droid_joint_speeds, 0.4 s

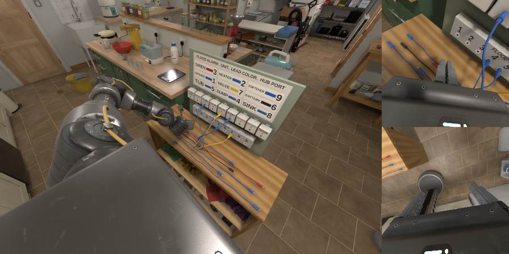R joints -20 134 30 127 -64 33 155, 391 -383 442, 0 0 -100, 0 -100 0, 110. L joints 50 71 -90 111 -14 -66 -55, 498 532 124, 62 45 -64, 60 -80 0, 3. Torso joints 869. Base. Head 48 47. Camera 103 59 745, 46 51 -73, 74 -67 0

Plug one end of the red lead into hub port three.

[0.00, 0.00, 0.00, 0.00, 0.00, 0.00, 0.00, 0.00, -0.34, -0.46, 0.40, -0.71, -0.43, -0.16, 0.61, 0.94, 0.000, 0.000, 0.000, 0.000, 0.00, 0.00]
